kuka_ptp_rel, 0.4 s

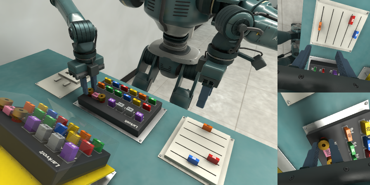R joints 90 29 -105 95 -91 75 -15, 467 -104 871, 0 0 -100, -99 15 0, 26. L joints 64 64 -58 124 84 -102 145, 373 270 957, 1 0 -100, 100 -1 1, 60. Torso joints 384. Base. Camera 815 303 1265, -68 -39 -61, -54 84 7

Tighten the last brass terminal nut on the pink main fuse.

R: PTP_REL {A1 0.17, A2 -0.10, A3 -0.30, A4 -0.17, A5 0.09, A6 -0.22, A7 10.35}
R: GRIP(0.0)
L: PTP_REL {A1 -0.04, A2 0.00, A3 -0.02, A4 -0.02, A5 -0.05, A6 0.05, A7 -0.03}
